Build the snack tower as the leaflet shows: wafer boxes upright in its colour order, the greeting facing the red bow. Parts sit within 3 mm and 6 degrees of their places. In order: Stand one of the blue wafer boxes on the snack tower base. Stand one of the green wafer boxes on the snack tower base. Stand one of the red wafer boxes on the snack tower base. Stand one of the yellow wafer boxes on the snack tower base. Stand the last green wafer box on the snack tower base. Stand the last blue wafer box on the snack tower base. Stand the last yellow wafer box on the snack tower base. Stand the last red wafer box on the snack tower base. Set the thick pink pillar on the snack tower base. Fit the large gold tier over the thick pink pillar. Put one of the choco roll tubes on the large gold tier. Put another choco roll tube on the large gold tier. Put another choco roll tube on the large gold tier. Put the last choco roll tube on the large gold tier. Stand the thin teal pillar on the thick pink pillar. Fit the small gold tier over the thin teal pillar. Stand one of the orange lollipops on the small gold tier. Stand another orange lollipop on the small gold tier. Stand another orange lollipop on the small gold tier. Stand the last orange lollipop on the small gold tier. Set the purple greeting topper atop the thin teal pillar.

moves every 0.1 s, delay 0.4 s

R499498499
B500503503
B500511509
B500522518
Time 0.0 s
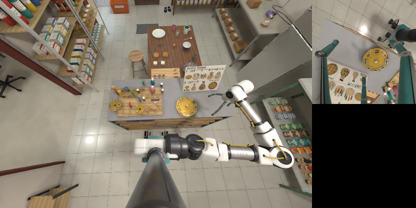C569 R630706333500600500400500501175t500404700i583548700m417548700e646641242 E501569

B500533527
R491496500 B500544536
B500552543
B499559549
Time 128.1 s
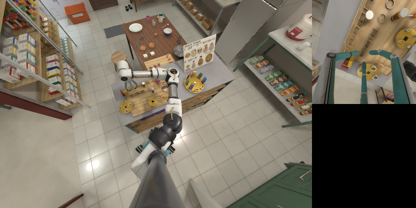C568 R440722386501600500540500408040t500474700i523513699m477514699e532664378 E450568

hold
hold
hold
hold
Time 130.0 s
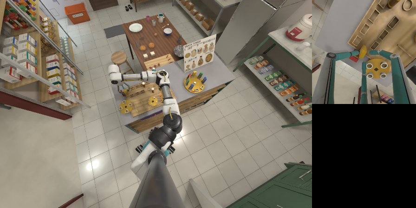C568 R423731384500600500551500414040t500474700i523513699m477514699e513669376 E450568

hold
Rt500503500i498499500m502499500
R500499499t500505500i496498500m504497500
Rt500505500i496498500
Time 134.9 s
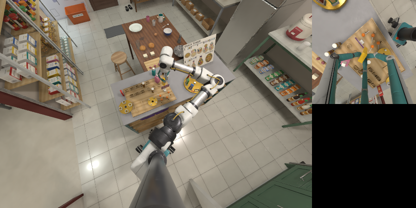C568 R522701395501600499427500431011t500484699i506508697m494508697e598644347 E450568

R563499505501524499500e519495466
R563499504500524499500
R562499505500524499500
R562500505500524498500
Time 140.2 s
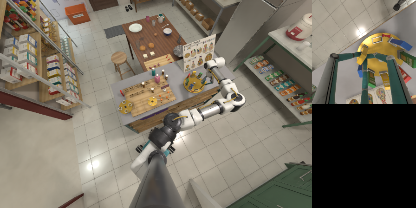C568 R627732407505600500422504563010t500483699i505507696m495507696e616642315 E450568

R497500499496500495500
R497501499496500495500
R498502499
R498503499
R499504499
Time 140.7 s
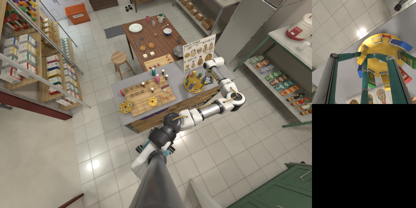C568 R627732406507600498423507563010t500483699i505507696m495507696e616642315 E450568

R499506499
R499510499
R499512499
R499510499
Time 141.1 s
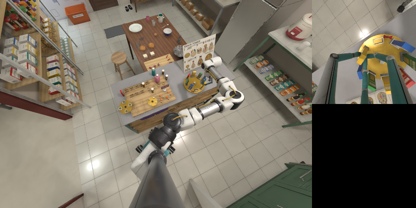C568 R627733406511599495423512563010t500483699i505507696m495507696e615641318 E450568

R499505499
hold
hold
Rt500510497i498495499m502494498
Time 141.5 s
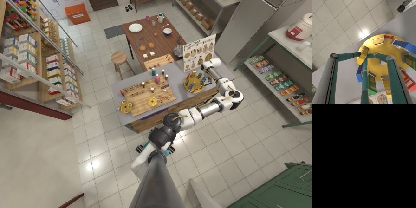C568 R627737406511599495423512563010t500483699i505507696m495507696e614642318 E450568

Rt500503499i505499501m495498501
Rt500495501i513503503m486503503
Rt500493501i515504503m484505503
Rt500493500i513504502m486505502
Rt500496500i505503501m494502501
Rt500499500i501501500m499500500
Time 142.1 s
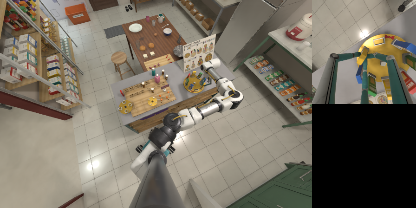C568 R627738406511599495423512563011t500483699i506508696m495508696e614642319 E450568

Ri499500500
hold
hold
R499486499e499503503
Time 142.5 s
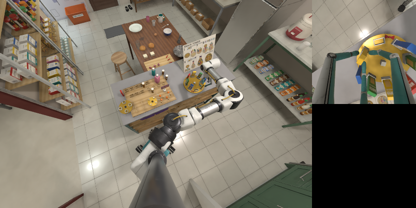C568 R627738406511599495423512563037t500475699i522512699m478513700e614642319 E450568

R497473499e500501500
R487459498500498500500
R474453496500496500500t500498500i502501500m499501500
R457459495499494501500
R444470494499492501500t500499500
R435483493499491502500
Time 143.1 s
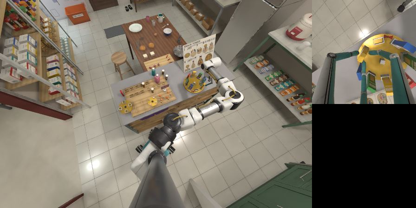C568 R627733406511599495423511563036t500475699i521512699m478512699e615642318 E450568

R431492493499490502500e497503509
R429496492499490502500
R429498492499489502500
R430499492499490502500
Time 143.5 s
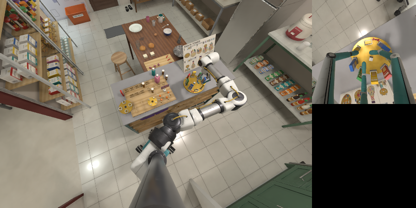C568 R613721405511599496418511557040t500474699i523513699m477513699e615639315 E450568

R430500492499490502500
R429500493499490502500e490507525
R429500493499489502500e488509528
R430500493499489502500e487510529
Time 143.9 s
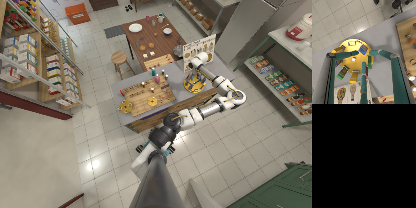C568 R589720402510599496412510546040t500474699i523513699m477513699e615638317 E450568

R430500492499489502500
R430499492500490502500
R429499492500490502500
R430499492500490502500
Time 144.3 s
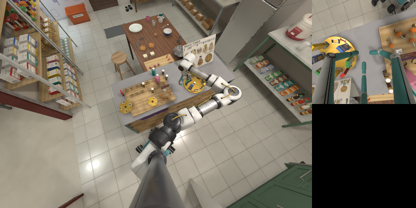C568 R566720400508600497407509535040t500474699i523513699m477513699e612640324 E450568

R430500492499490502500
R430500492499490501500
R430500492500490502500
R430500492500489502500
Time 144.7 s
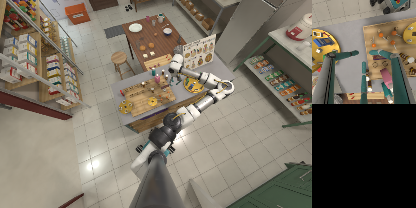C568 R542720398507600497403507524040t500474699i523513699m477513699e606642335 E450568

R431499491500489502500
R431499491500489501500
R430499492500490502500
R430499492500490502500
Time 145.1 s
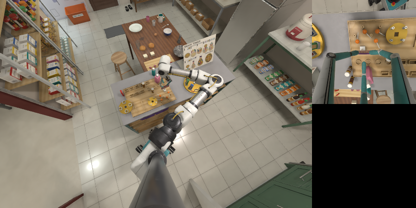C568 R519720395506600497401506512040t500474699i523513699m477513699e596645349 E450568

R431499491500490502500e449512530
R431500491500490502500e447509527
R431499492501490501500
R431499492501489501500
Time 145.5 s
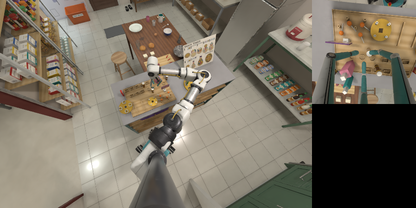C568 R496721393505600498400505500040t500474699i523513699m477513699e581650362 E450568

R430499491501489502500
R430500491500489502500
R431499491501490502500
R431499491501490502500e438504508
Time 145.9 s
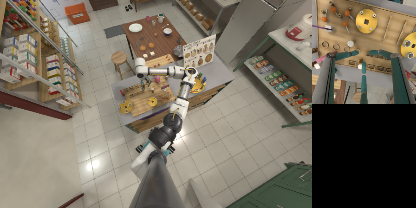C568 R472721391504600498401504488040t500474699i523513699m477513699e562655372 E450568

R431499491501490502500
R431500492501490502500
R432502492501490502500
R433506492501490502500
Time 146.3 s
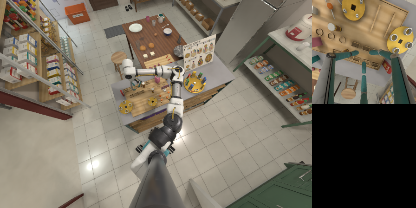C568 R449722388503600499403502475040t500474699i523513699m477513699e541658378 E450568

R438510492501490501500
R452516493501492501500
R469519495
R486515497
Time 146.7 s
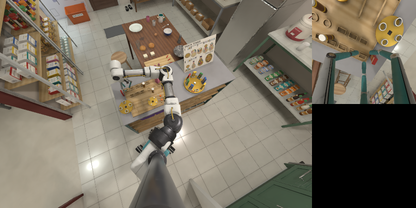C568 R426722386501600499407501464040t500474699i523513699m477513699e519659378 E450568

hold
hold
hold
hold
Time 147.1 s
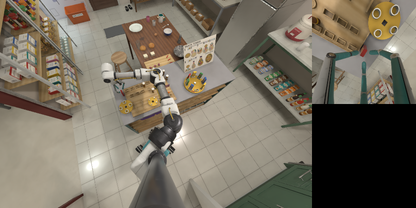C568 R411728384501600500410501456040t500474699i523513699m477513699e503661375 E450568

hold
hold
R501499498
hold
hold
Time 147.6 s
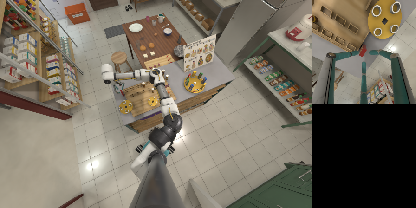C568 R410729384500600500410500456040t500474699i523513699m477513699e502662375 E450568

R501498498
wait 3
R500505498
R500512498
R500519498e501506499
R500520499
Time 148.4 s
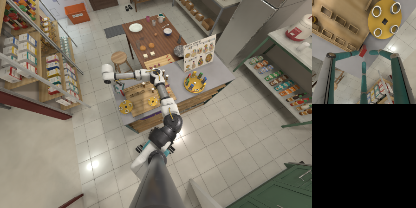C568 R411729384500600500410500456040t500474699i523513699m477513699e502662375 E450568

R500519498
R501517498
R501511498
hold
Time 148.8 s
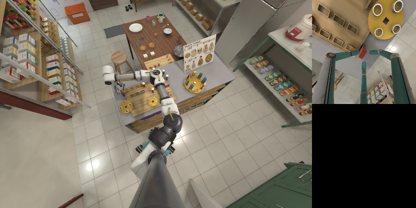C568 R411733384500600500410500456040t500474699i523513699m477513699e502664375 E450568

hold
R500499498t500503500i498499500m502499500
Rt500505500i496498500m504498500
Rt500505500i496498500m504498500
